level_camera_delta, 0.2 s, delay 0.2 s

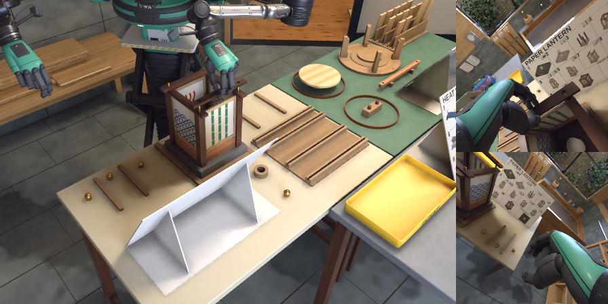R -518 659 982, 0 100 0, 71 0 -70, 36, tips 15 21 124, 24 72 125, 6 72 125, -10 40 66, -21 39 60. L -19 684 1017, 1 100 -2, -66 2 75, 17, tips 14 -28 124, 24 -60 125, 6 -60 125, -10 -43 56, -22 -42 51. Base. Camera 980, 0 67 74, 100 -1 0

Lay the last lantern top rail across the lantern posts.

R500500500t500500500i500500500m500500500r500500500l501500499 L500504500500500499485t501486496i499506498m500507497r500501501l500500500 B500500500
